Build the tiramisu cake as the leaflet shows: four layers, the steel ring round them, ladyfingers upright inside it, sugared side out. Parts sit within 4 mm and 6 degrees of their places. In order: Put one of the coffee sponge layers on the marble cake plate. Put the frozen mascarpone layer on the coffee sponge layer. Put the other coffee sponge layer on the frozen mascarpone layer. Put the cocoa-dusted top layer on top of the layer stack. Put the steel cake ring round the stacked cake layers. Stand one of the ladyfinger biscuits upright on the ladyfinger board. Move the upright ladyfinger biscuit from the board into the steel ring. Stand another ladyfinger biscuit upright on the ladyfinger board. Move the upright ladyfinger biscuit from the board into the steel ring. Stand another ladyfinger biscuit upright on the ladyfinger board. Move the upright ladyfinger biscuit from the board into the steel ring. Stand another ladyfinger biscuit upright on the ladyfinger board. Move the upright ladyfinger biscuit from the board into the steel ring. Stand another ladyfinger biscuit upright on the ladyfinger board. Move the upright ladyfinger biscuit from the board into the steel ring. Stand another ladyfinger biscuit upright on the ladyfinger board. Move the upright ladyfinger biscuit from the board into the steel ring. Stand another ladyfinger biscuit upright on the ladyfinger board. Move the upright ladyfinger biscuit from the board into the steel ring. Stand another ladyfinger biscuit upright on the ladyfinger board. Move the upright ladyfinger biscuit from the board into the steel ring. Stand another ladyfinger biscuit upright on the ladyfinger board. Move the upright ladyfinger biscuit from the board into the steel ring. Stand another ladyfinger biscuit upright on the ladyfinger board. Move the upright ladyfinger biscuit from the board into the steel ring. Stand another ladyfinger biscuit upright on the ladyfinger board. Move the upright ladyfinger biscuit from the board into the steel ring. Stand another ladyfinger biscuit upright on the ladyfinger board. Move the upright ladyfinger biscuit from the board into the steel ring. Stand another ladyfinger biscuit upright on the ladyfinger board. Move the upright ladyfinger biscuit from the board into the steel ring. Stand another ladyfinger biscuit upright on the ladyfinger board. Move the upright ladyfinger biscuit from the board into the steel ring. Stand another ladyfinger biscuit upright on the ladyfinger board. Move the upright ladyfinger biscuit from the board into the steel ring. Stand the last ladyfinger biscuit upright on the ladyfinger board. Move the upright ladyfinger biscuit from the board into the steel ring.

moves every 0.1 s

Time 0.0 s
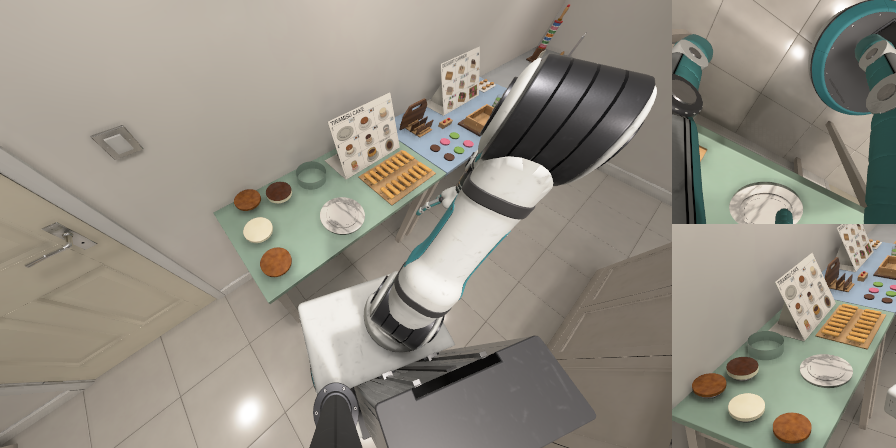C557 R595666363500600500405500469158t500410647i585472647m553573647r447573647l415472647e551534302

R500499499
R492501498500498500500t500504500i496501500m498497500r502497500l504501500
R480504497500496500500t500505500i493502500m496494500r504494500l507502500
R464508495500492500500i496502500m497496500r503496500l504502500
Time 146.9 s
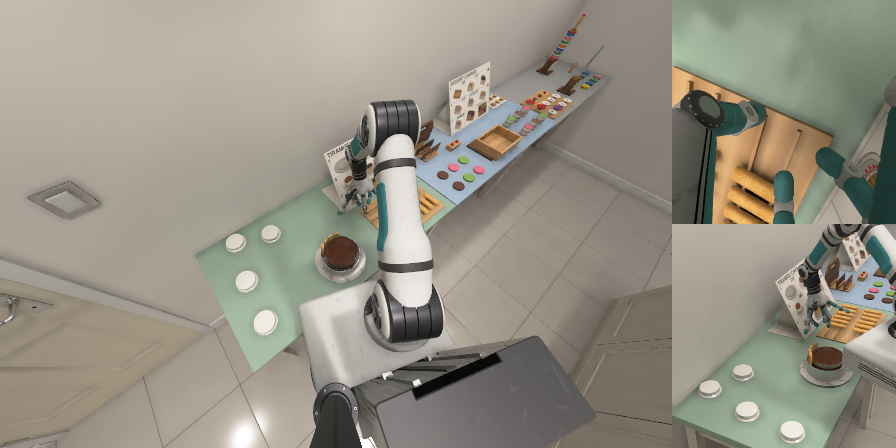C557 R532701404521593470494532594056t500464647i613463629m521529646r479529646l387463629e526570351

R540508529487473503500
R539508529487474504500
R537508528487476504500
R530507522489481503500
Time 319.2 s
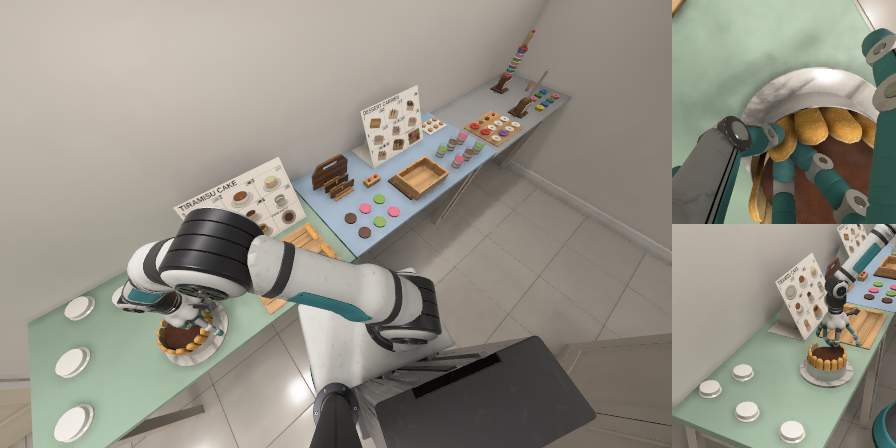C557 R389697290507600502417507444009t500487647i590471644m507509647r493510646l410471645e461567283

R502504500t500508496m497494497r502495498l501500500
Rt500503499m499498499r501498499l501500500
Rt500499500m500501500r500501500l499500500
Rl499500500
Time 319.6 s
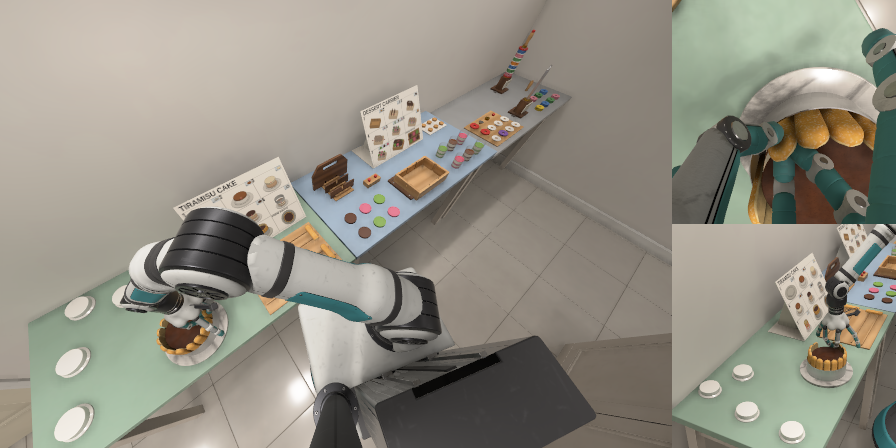C557 R388698290506600501417506444011t500485647i590471644m507510647r492511647l410471645e461567283

Rt500499500m501501500r499501500
R501500500
Rt500497500i502499499m502502500r498502500l499500499
Rt500493499i508497496m505506499r496505499l493498496
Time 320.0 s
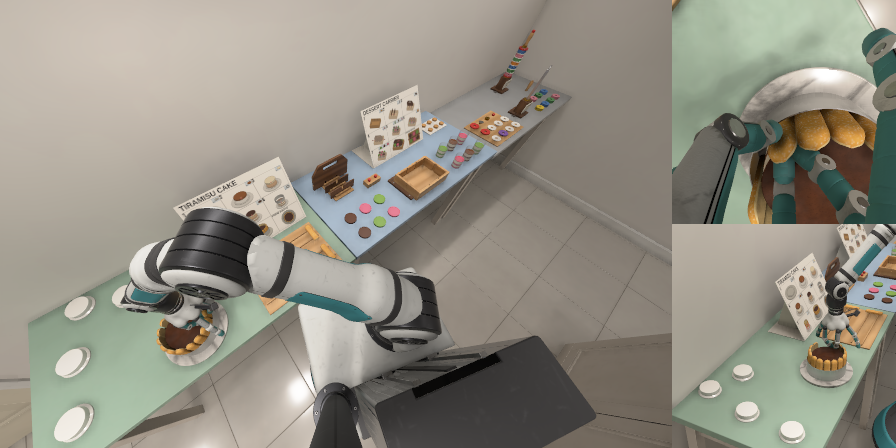C557 R389698290506600501417506444015t500483647i590471644m508512647r491512647l410471644e461567283

Ri515495491m504506500r496505500l485495491
Rt500498500i515495490m503504500l484495490
Ri514495490l486495490
Ri510497493l491497493
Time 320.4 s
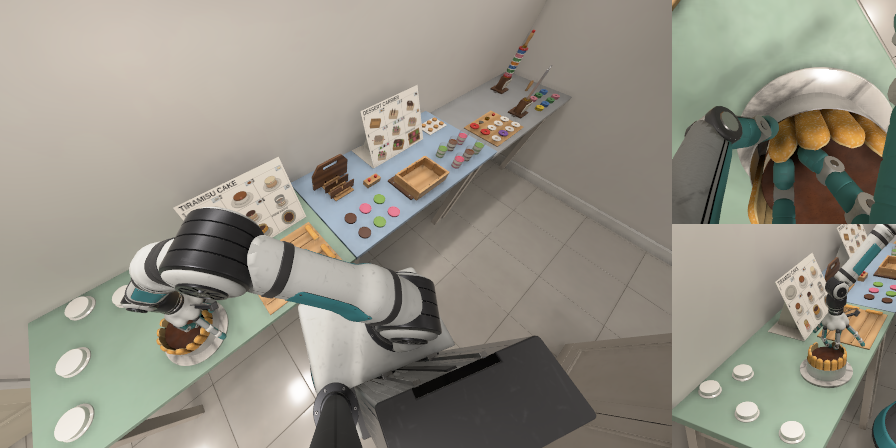C557 R389698290506600501417506444025t500479647i608465633m512516647r488517647l392465633e461567283

Ri505498496l494498495
Ri502499498
hold
R501498500t500499500i502500499m501501500r499501500
R501488500t500495500i501500499m503504500r497504500
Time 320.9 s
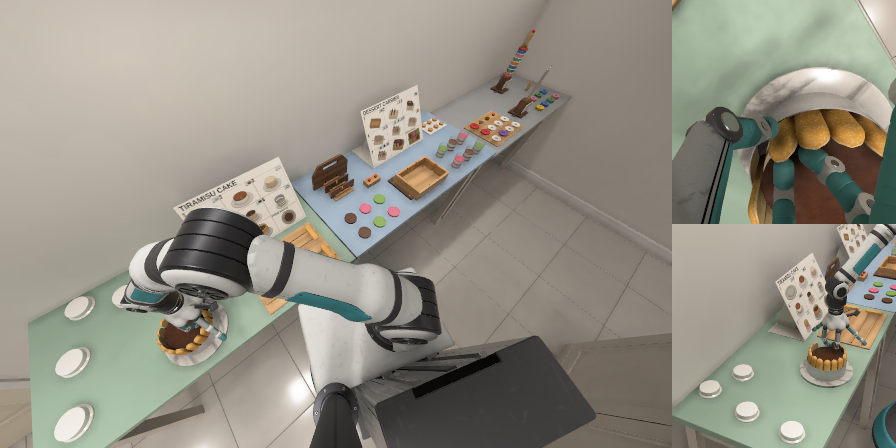C557 R389698290506600501417506444026t500479647i613463629m512517646r487517647l388463630e461567283

R502478500t500492500m505507500r496506500
R507477505500502499500t500490500i501500499m506509500r494508500
R513484513500505498500t500489500i503499497m507509500r493509500
R522493526500510496500m505507500r495507500
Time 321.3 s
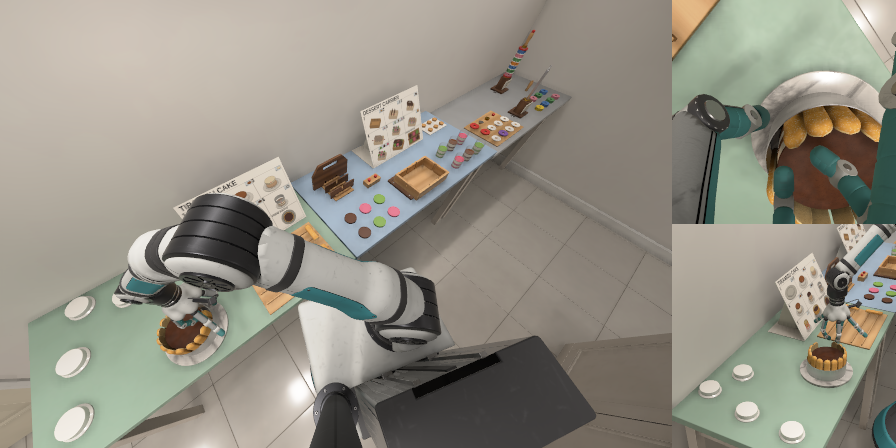C557 R392690294508600501414507449050t500467647i611464631m519526646r481526646l388463630e465562284

R533501537500515494500
R538505543500518494500
R540506544500519493500
R540506544500519493500
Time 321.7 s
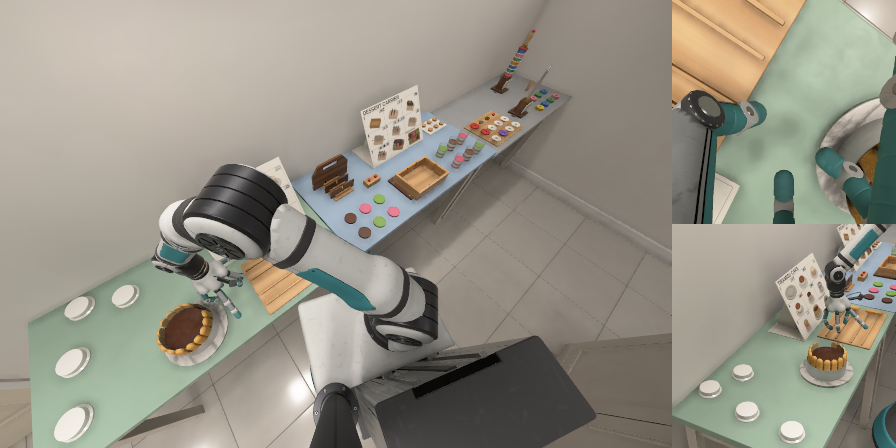C557 R409692312517598497405516474056t500464647i611464631m521529646r479529647l388463630e468559293

R539507544500520493500
R539507544500520493500
R539508544500520493500
R538507544500521492500
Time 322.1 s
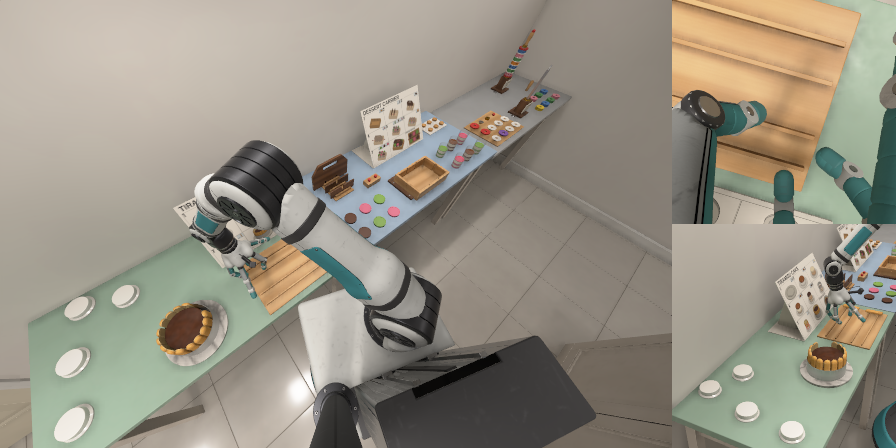C557 R426696331525596489403526503056t500464647i611464631m521529646r479529647l388463630e472560306

R538507544500521492500
R537508545500521493500
R537508545499521493500
R537508545499521492500
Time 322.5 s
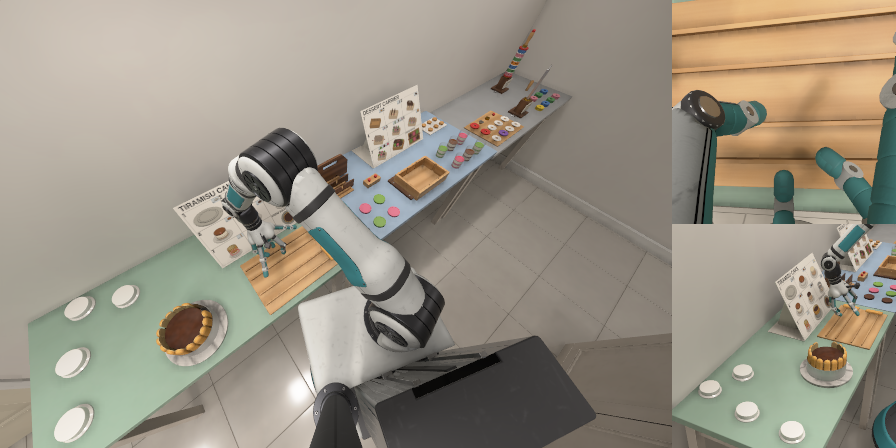C557 R442699351531593478413537533056t500464647i611464631m521529646r479529647l388463630e476565320

R537508544499521492500
R536508545499521493500
R536508545499520493500
R535508545499520492500
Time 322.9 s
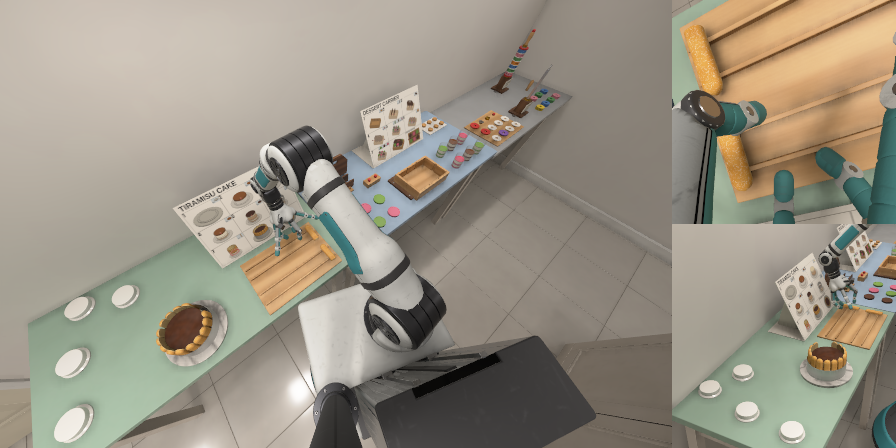C557 R457703370532588466432547557056t500464647i611464631m521529646r479529647l388463630e482574334

R534508544498519492500
R528507536499515494500
R520505525499510496500
R511501512500505498500
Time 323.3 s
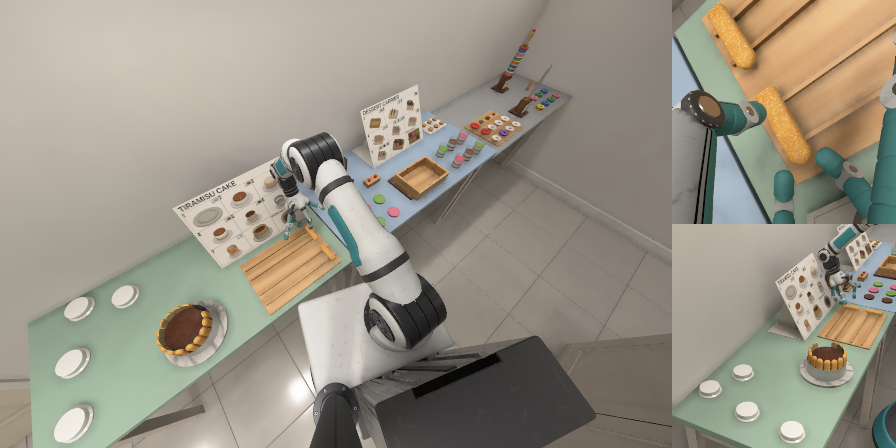C557 R467706384531585457449553567056t500464647i611464631m521529646r479529647l388463630e488585345

hold
hold
R501499499500500500500
hold
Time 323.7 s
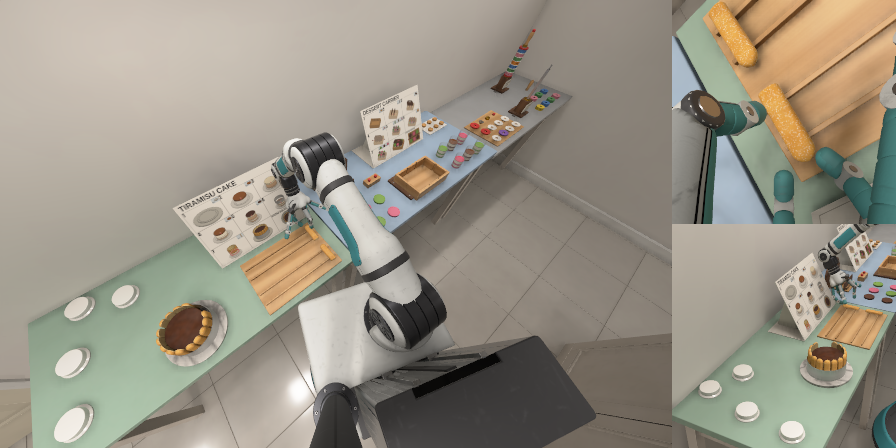C557 R468706384531585457450553568056t500464647i611464631m521529646r479529647l388463630e489585346

R501500499
R503505496
R505510493
R506511493
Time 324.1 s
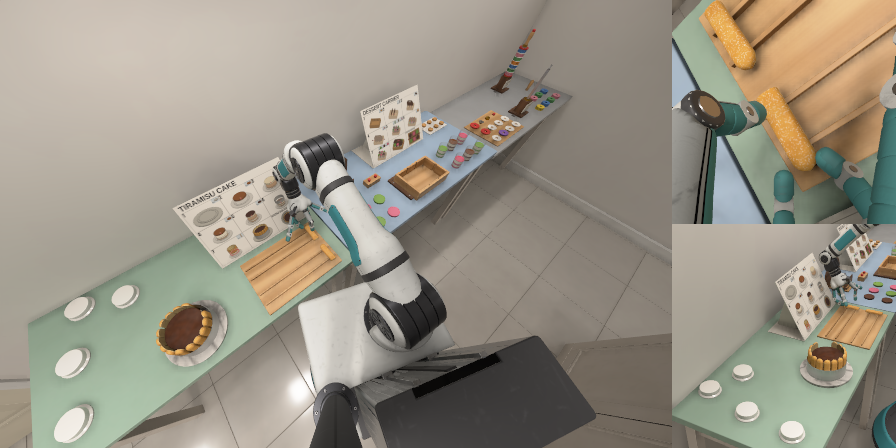C557 R469708383532585457450553568056t500464647i611464631m521529646r479529647l388463630e489586346

R504510495
R503507497
R502504498t500502500i501499498m499499500r501499500
R501502500
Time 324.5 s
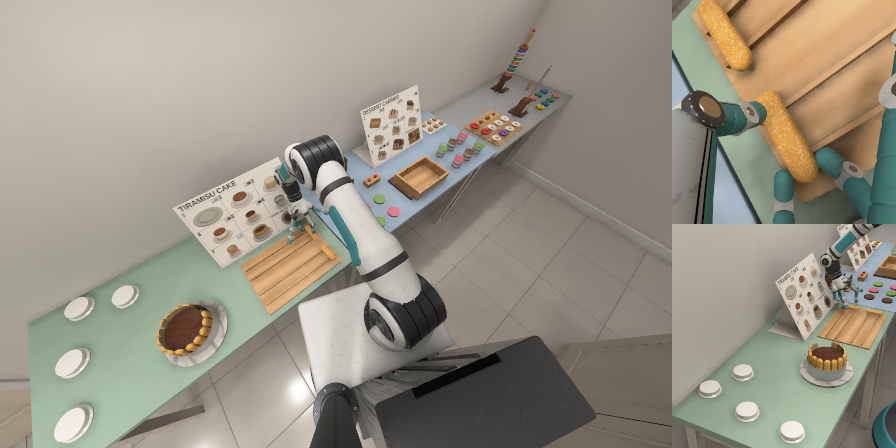C557 R469712381531585457450553568055t500465647i611464631m521529646r479529647l388463630e489587347

R500501501t500505498i500500499m498497499r502497499l501500501
R500501501t500506498i498501501m497496499r503496499l504501504
Rt500504499i497501502m498497499l506502506
R500500501t500503499i498501502m498498499l506502506
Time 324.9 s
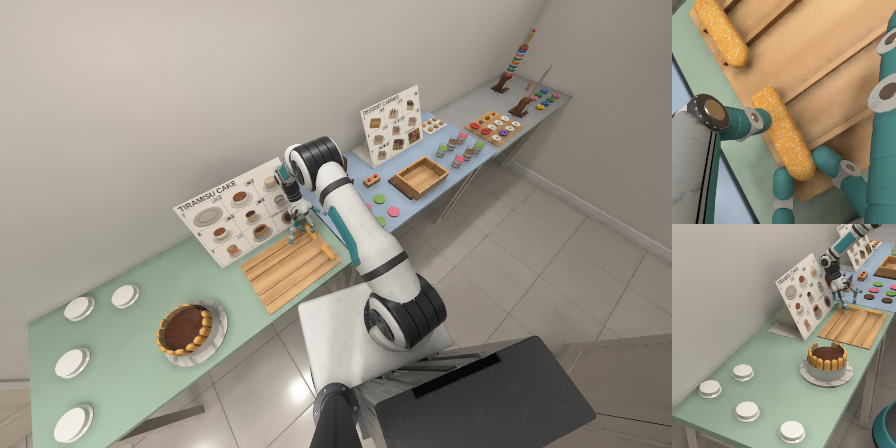C557 R469713382531585457450553568047t500471645i604466637m520526646r481525646l392465634e489588347

Ri499500501m497497499r503498499l505502505
Rt500502499r503498499l504502503
R501498499i499500500l503501502
R500492499501500500500t500501500
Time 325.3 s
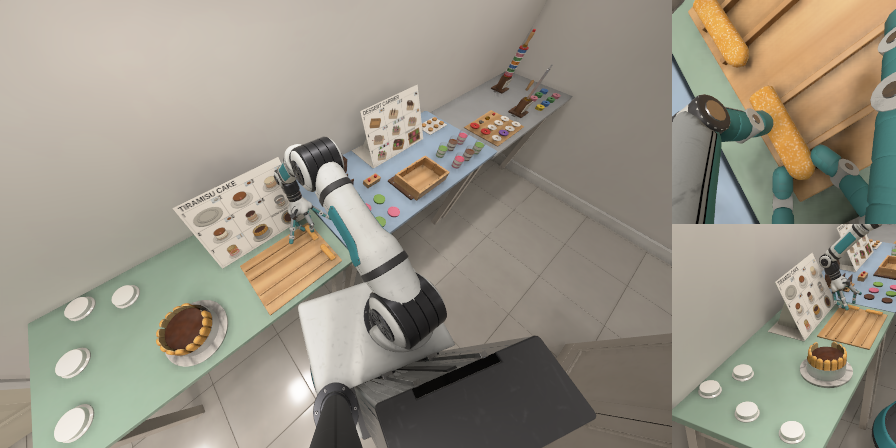C557 R469712382532585457450553568043t500473644i602467638m519524645r481524646l400468640e489588347

R499486497502499501500i499501501
R493484489507497505500i495502503l497499498
R486486479512495509500t500501500i495502503r503498499
R480488472516494513500i498501501
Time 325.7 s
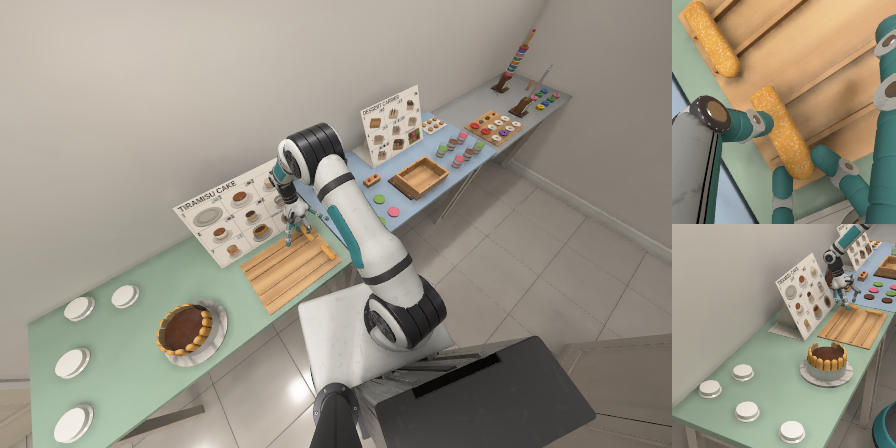C557 R464707377525592470441539571042t500473644i597468641m519524645r481523646l399467639e488576341

R477490468518493515500i497501501
R476490467518492517500i496501502
R476491468518492518500
R476493469518492518500
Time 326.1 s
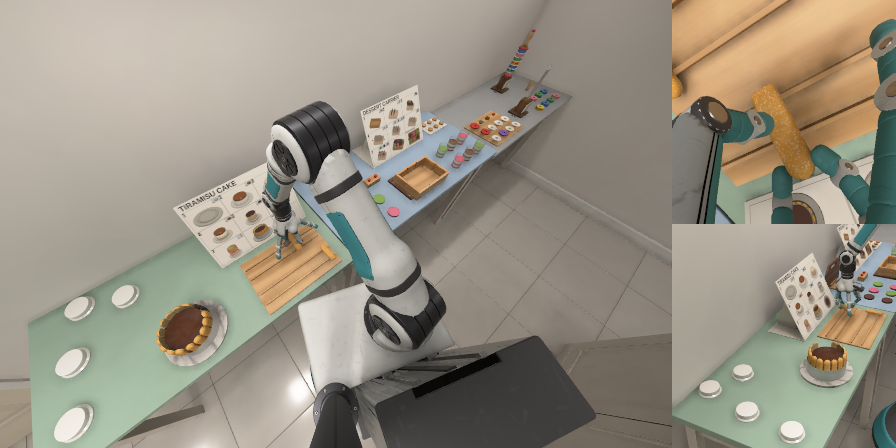C557 R452704364503600499428503569042t500474644i594469642m519524645r481523645l398467639e489557325

R476494469517492519500
R475495469516492520500
R475495470516492520500
R474496471515492521500
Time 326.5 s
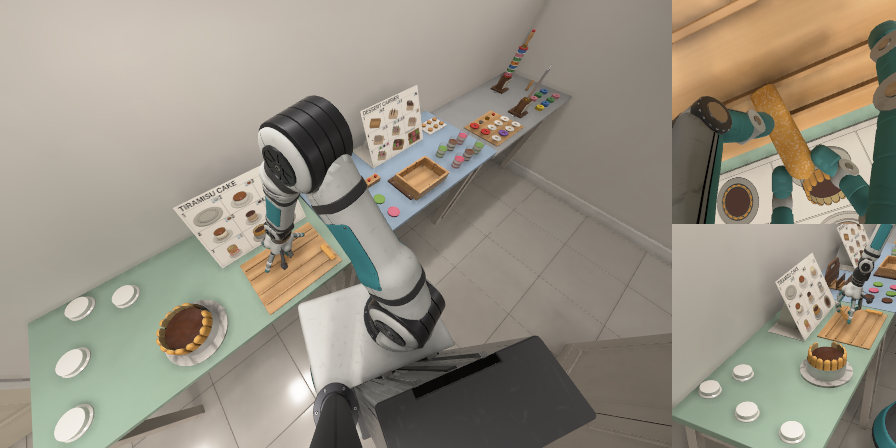C557 R440702352473594522425465556042t500474644i594469643m519524645r481523645l398467638e489550314

R473496470514492521500
R472497470513492522500
R472499472513492522500
R472501473512492522500
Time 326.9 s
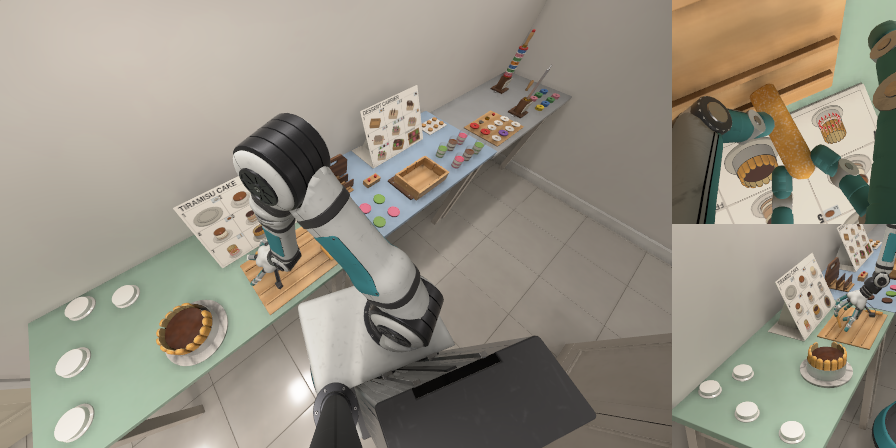C557 R427700340443575534435434537042t500474644i594469643m519524645r481523645l398467638e481552309

R473503474511492522500
R480506479508494518500
R487508486505496512500
R493506494503498507500
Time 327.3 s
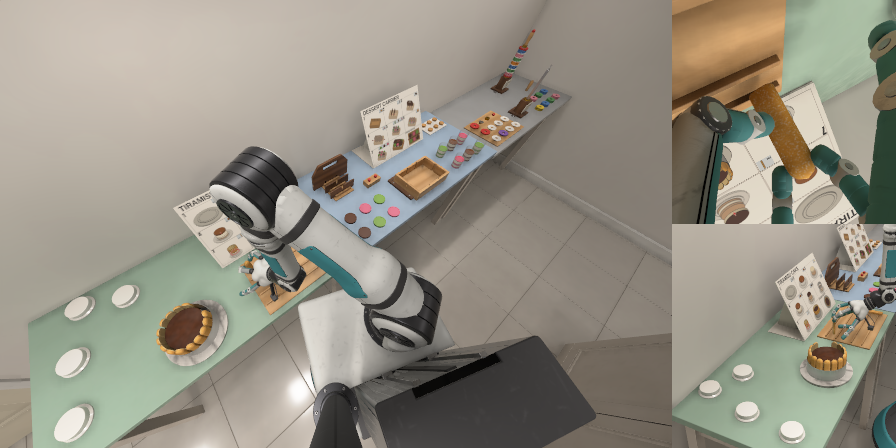C557 R418702332426556536449417525042t500474644i594469643m519524645r481523645l398467638e469564308

hold
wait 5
R501499499
hold
hold
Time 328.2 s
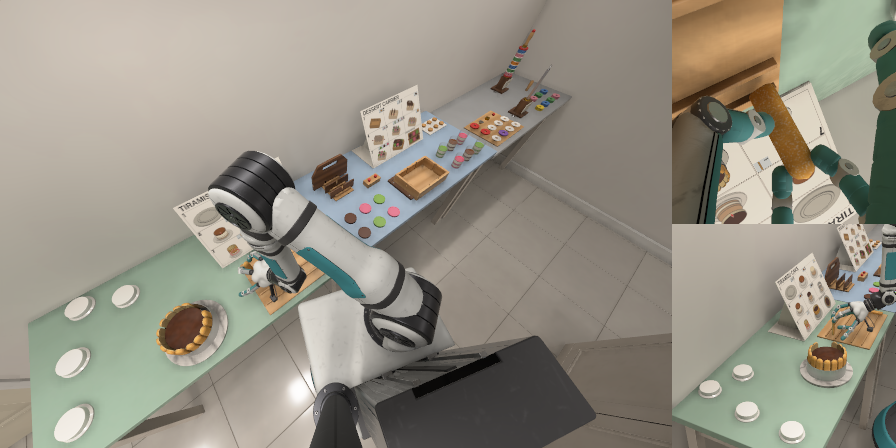C557 R418703332425555536450417524042t500474644i594469643m519524645r481523645l398467638e468566308

hold
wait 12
R500502501503498502500
R500506501506497503500
R501507501504498502500
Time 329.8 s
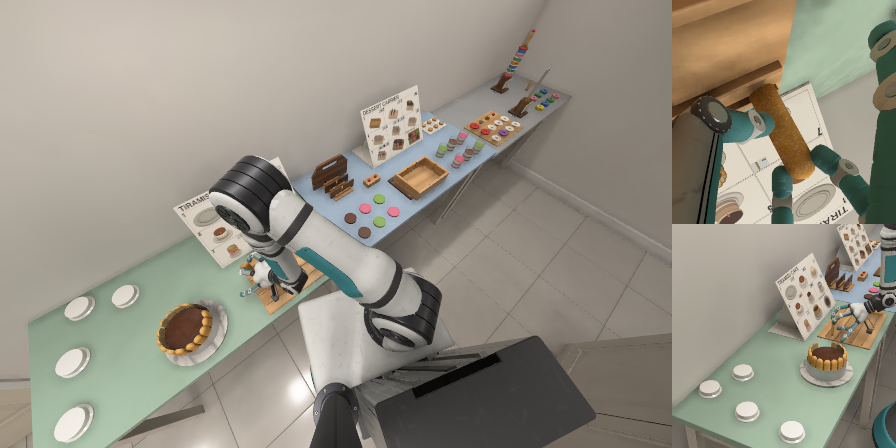C557 R418705332423552537452414519042t500474644i594469643m519524645r481523645l398467638e466570309

R501505500
R501503500
R501502499
R501501499t500499501i505499497r502500500l497499498
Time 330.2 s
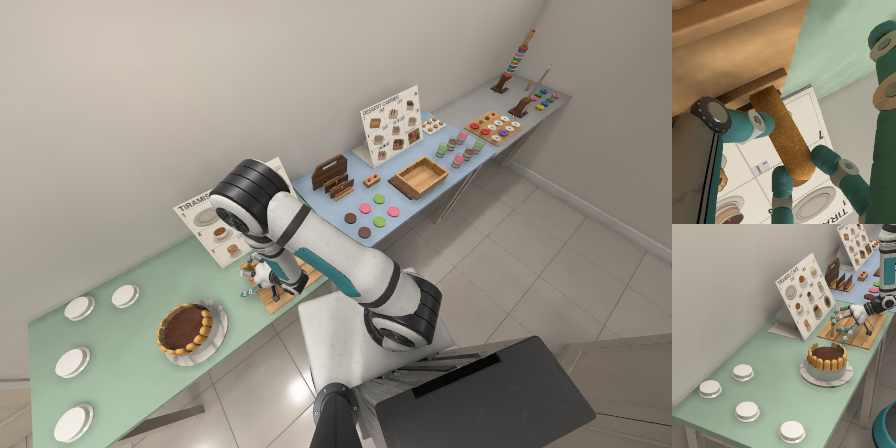C557 R417706332422551537452414518042t500474644i594469643m519524645r481523645l398467638e464572310

R502502499t500495502i512496492m499502501r500503501l496499497
R502502499t500491502i515495489m502504501r498505501l490497492
R502502499t500494501i514495489m501503501r500503501
R503502499t500494500m502505500r498505500
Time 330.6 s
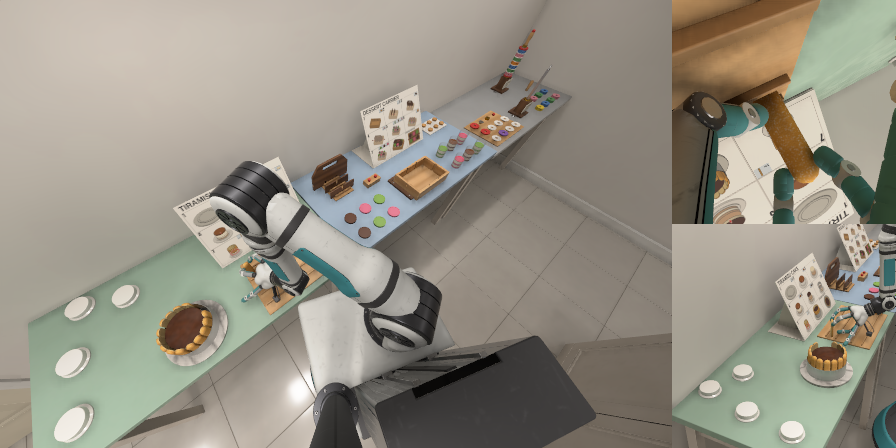C557 R418708332422551537452414518052t500466646i610464632m520527646r480527647l391465633e464573311

R503502499t500496500i504499497m502504500r498504500
R503502499i502500498l496499496
R502501499
Rt500498501
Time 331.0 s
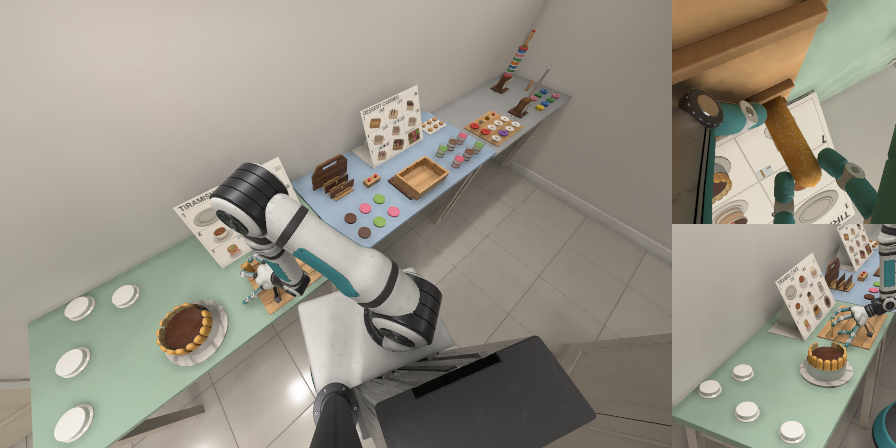C557 R418708332422551537452414518058t500465646i612464629m522531646r478531647l389464631e463575311

Rt500497501
Rt500496501i500500501
Rt500495501
R501499500500500499500t500494501i500500501m501501500r499501500
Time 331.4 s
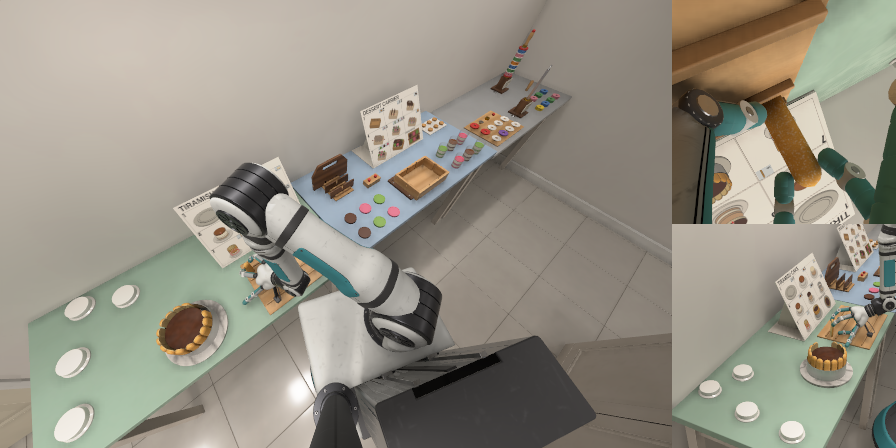C557 R418708332423551537452414518059t500464646i613464629m522531646r478531647l389464631e463574311

R500497500498500495500t500491501m502502500r498502500
R499494500495500489500t500490501r498502500
R498491501492500484500i501499499
R497489502490500480500t500494501
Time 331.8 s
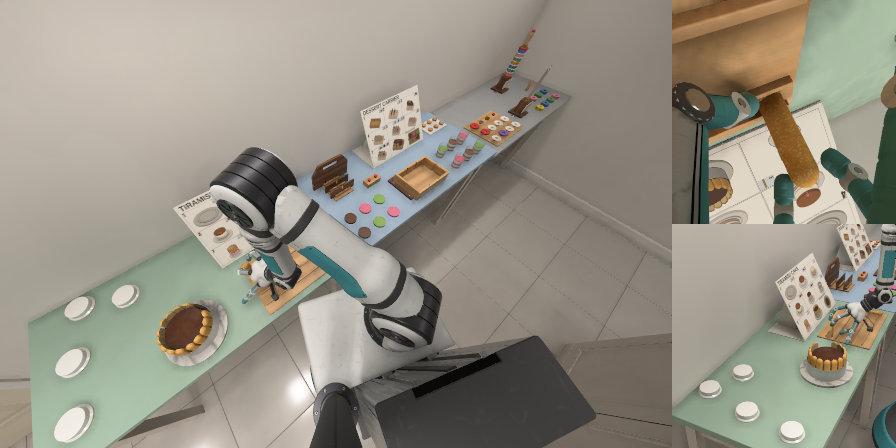C557 R418707332434568532437426526068t500455647i612464630m524533647r476533647l389464631e469565308

R496488502489500478500t500501500
R495488502489501477500t500504500
R495490502489501477500t500505500
R494491502489500476500t500502500m498498500r502498500l498499498
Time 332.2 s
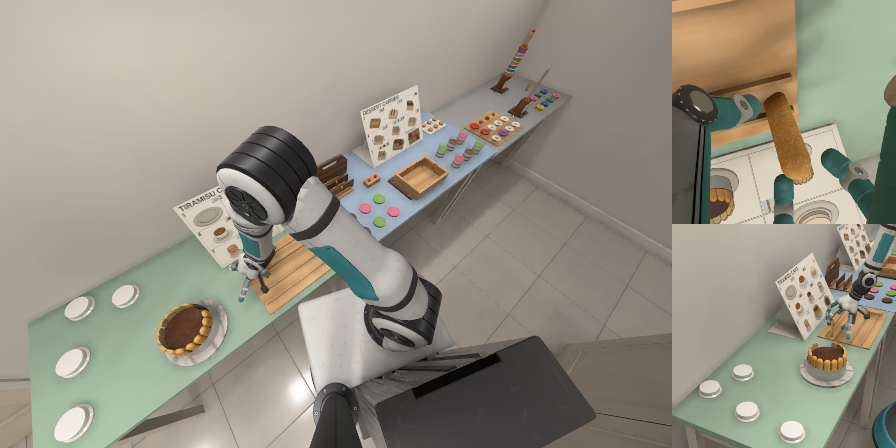C557 R416703333461590519418456536066t500458647i613463629m524533647r476533647l389464631e477554304

R493491503488500476500t500504500m496495500r504495500
R492491503488501476500t500507500m494493500r506492500
R493493503489501478500t500510500m494491500r506491500
R494496503491500482500t500506500m497496500r503495500l498499498
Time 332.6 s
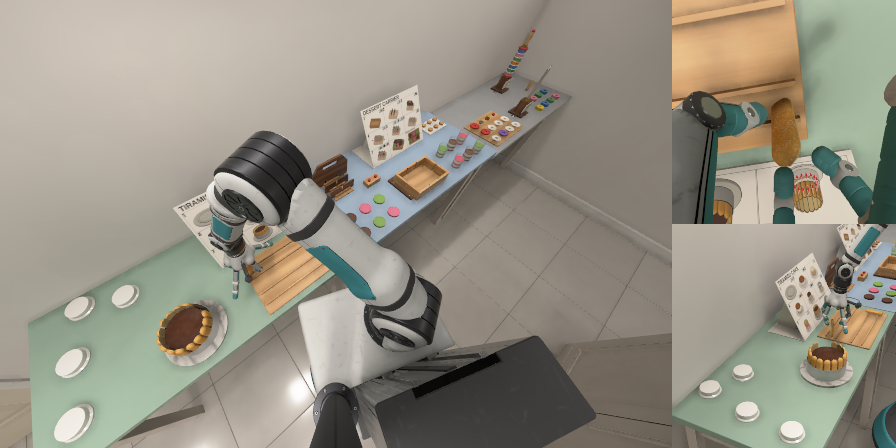C557 R414700334493600503409492541048t500467647i613463629m518525647r482525647l389464631e475556305

R497497502495500489500t500506500m497496500r503495500
Rt500506500m497496500r504496500
R501499499500500499500t500506500m497496500r504496500
Rt500506500m497496500r504495500
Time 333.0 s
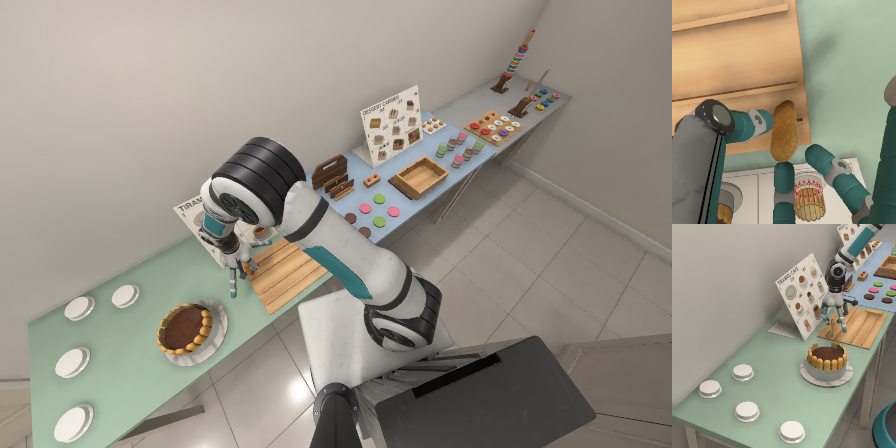C557 R413700334500600500409500541036t500474647i613463629m515521647r486520647l388463630e473559306

Rt500506500m497496500r503495500
Rt500506500m497496500r503495500
Rt500506500m497495500r504495500
Rt500506500m497495500r504495500
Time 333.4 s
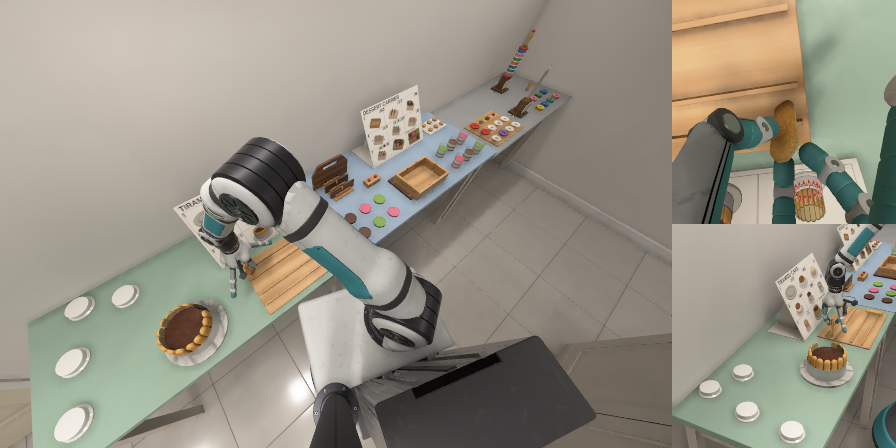C557 R413700334500600500409500541022t500481647i613463629m512516647r490515647l388463630e473559306

Rt500506500m497495500r504495500
Rt500506499m496495499r504494499
Rt500506499m496495499r504494499
Rt500501500m496495500r501498499
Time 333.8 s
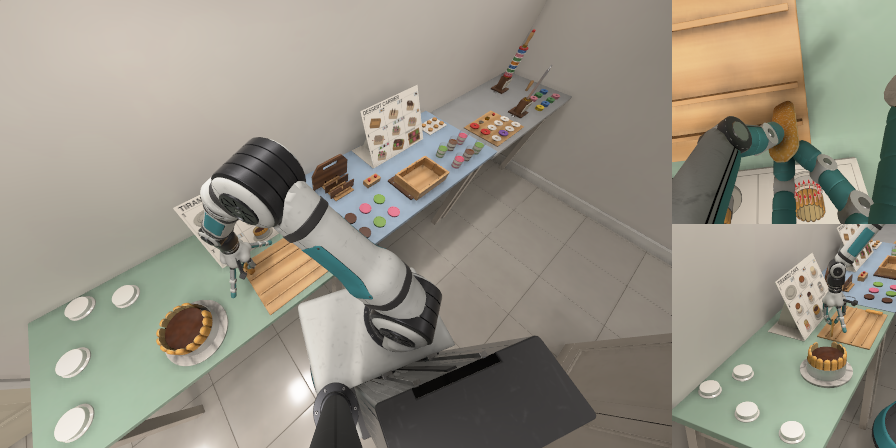C557 R413700334500600500409500541011t500486647i613463629m508512647r493510648l388463630e473559306

Rt500503498m499498499r502497498
Rt500506496i498501502m498496497r504495496l501501501
Rt500510494i494502505m497495495r505493495l505502504
Ri493503506l508503507
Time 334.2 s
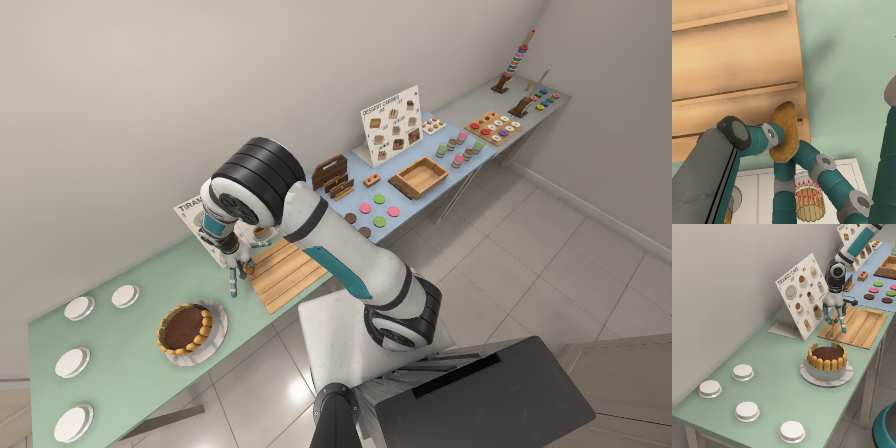C557 R413700334500600500409500541010t500487646i609464633m508511646r494510647l393465634e473559306

R500494498500499500500i494502505m496494496r504492495l507502506
R499488496500497500500i494502505l504501503
R493484489500488500500i494502505r504493496l503501502
R485484479500478500500i494502504
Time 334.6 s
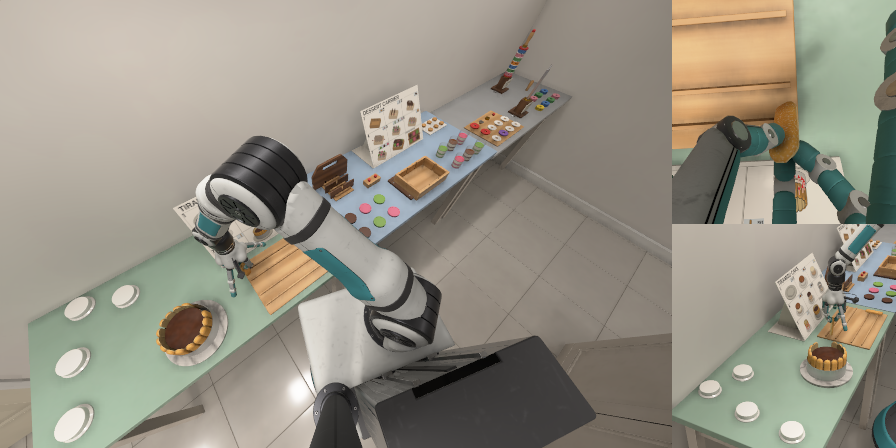C557 R411695331500600500404500529009t500487646i602467638m508511646r494509647l399467639e474557304

R479484472500470500500i495502504l502501502
R477484469500466500500r503492496l503501502
R476484468500465499500i496501502l502500501
R475485468500465500500i500499500m497494497l500499500
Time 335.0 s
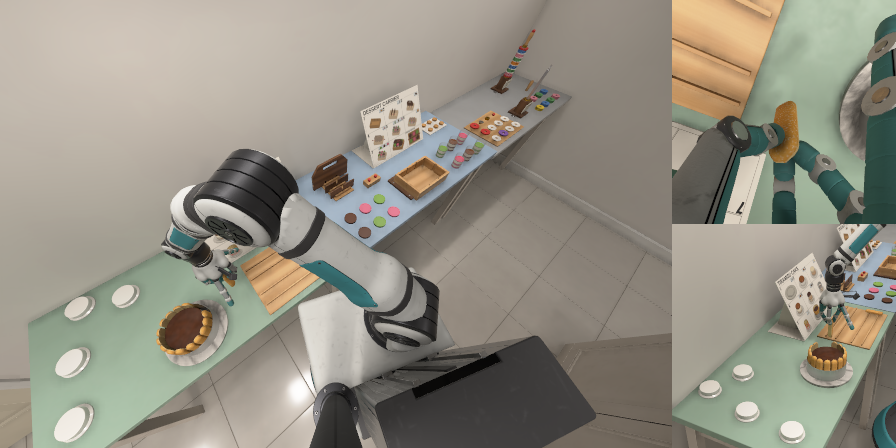C557 R400689318501600500402501479009t500487646i596469642m508511646r493509647l404469643e472556297

R476486467500465500500
R476486467500465500500
R476485468500465500500
R476486469500466500500
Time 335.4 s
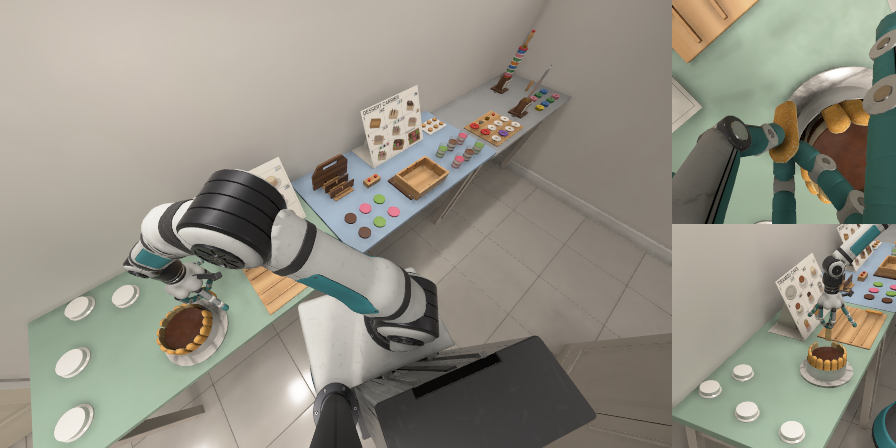C557 R389683304501600501427501432009t500487646i599467641m508511646r493509647l401467640e469558290

R481489474500473499500
R487492481500481500500
R493495489500489500500
R498497496500496500500
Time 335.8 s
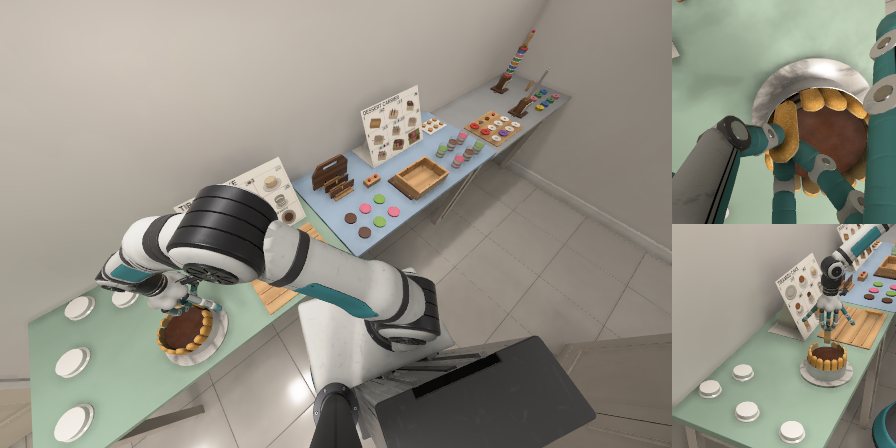C557 R383680297502600502446502416009t500487646i599467640m508511646r493509647l401467640e467560286

hold
R501499500500500501500
hold
hold
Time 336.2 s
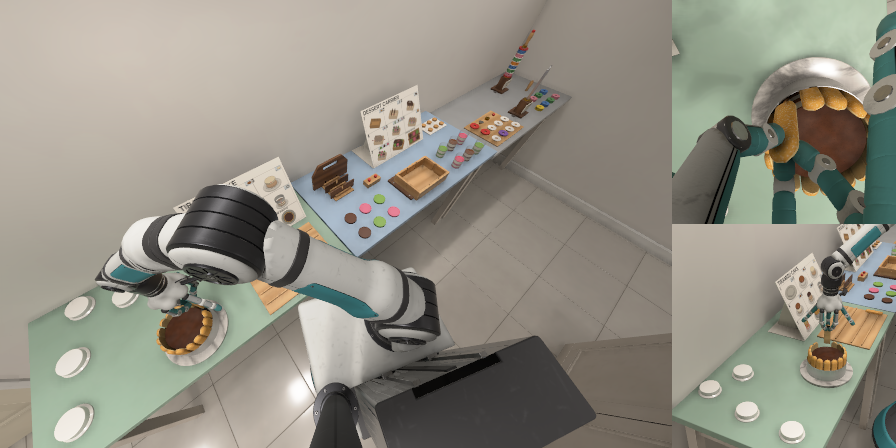C557 R383680297501600502446502416009t500487646i599467640m508511646r493509647l401467640e467559285

R502501498500497501500
R503504496501492502500
R502506496501492502500
R501508497
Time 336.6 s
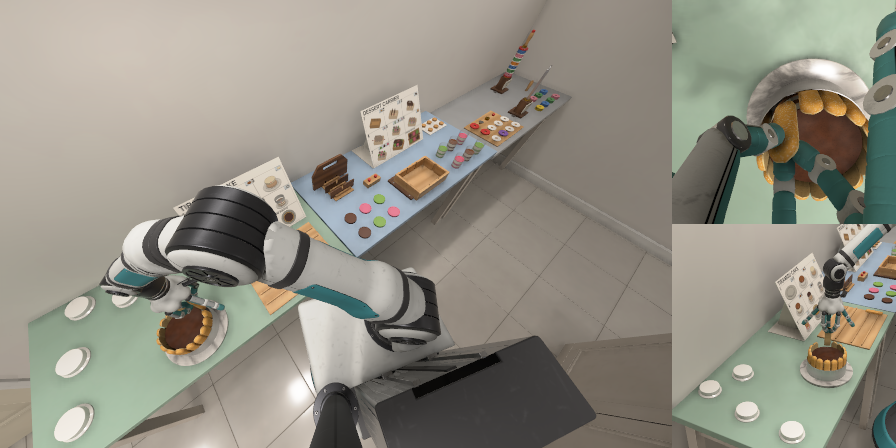C557 R383683296499600502454502411009t500487646i599467640m508511646r493509647l401467640e467559285

R500512498
R501515498
R501516499501500500500
R501515499502500499500
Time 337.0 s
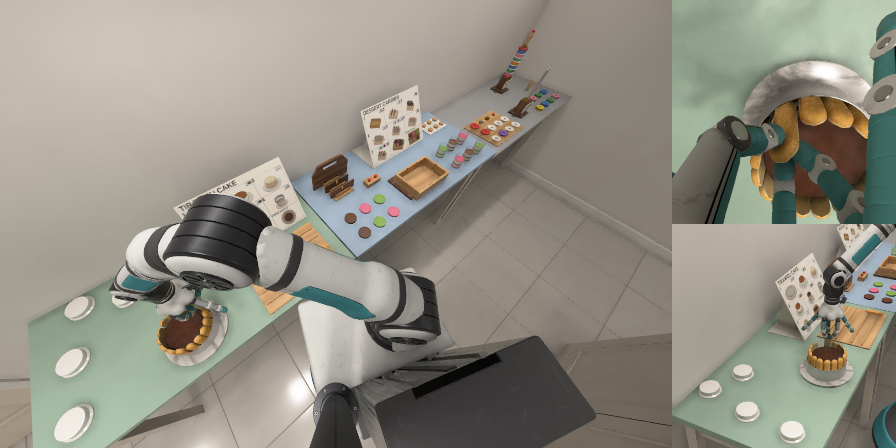C557 R383690295499600503454502411009t500487646i599467640m508511646r493509647l401467640e464562285

R502515499502500499500
R502515499
R502514499
R502510500499500501500
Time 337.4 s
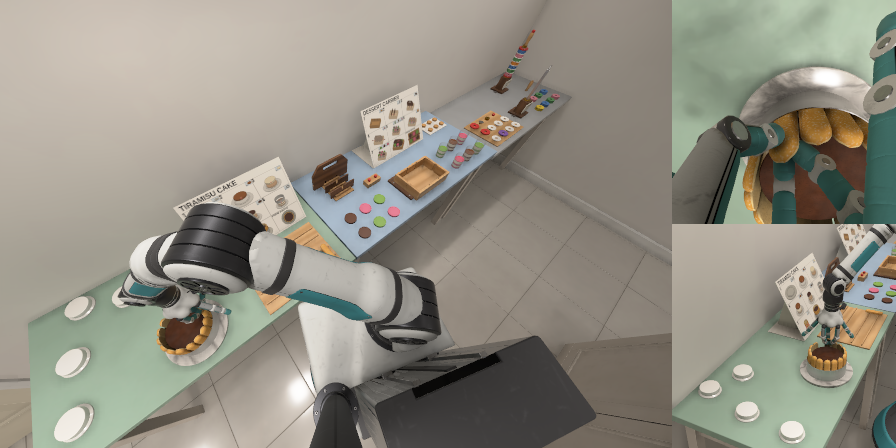C557 R384696295500600504454504411009t500487646i599467640m508511646r493509647l401467640e461566284

R502506500m498494497r502491496l500501500
R502504500499500501500t500508496r502492496
R501502500t500504498m499498499r501497498l499500500
R501500500t500500499m500501500r500501500
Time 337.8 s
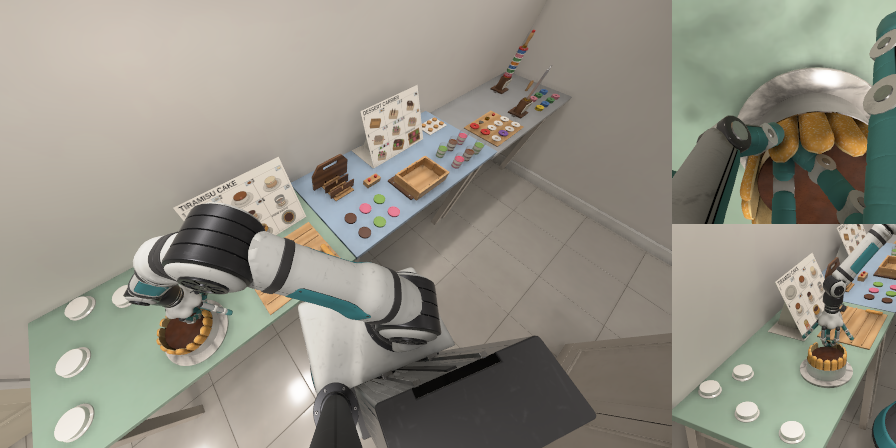C557 R384698295499600503454502411010t500486647i599467640m508511646r493509647l403468642e461567285

Rt500499500
Rm501501500r500501500l499499499
Rt500499500r499501500l500499500
Rt500498500m502501500r498502500l501500501
Rt500494500i502499498m504504500r496505500l498499499
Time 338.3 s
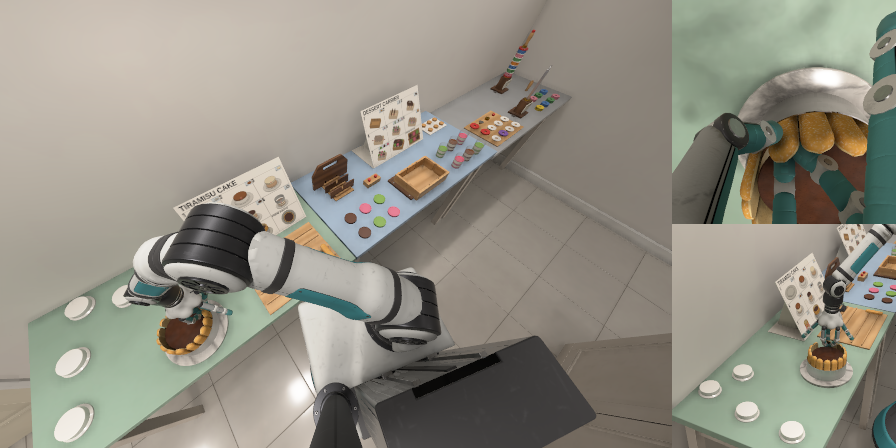C557 R384698295499600503454502411014t500484647i599467640m509512646r492511647l400467640e461567285

Ri506498495r496506500l493498494
Rt500497500i509498493m502503500r497504500l494499496
Rl489497491
hold
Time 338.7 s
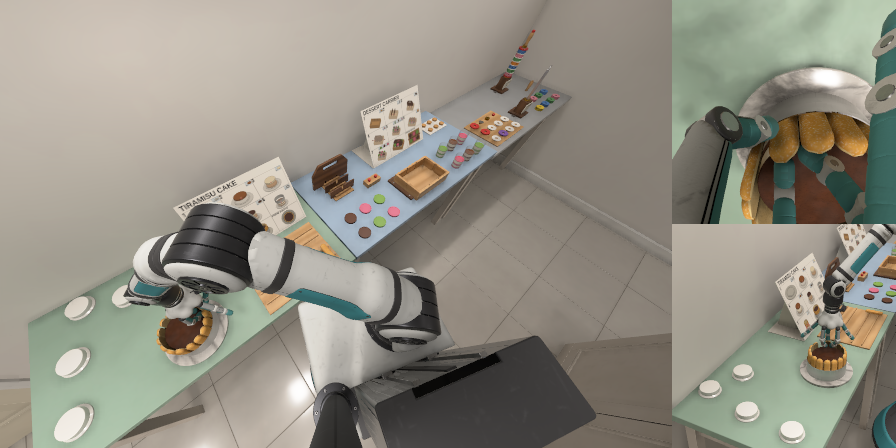C557 R384698295499600503454502411025t500479647i603466638m512516646r489516647l395466636e461567285

Ri510497491l493498493
hold
hold
R501488500t500498500i505498495m501502501r498502500
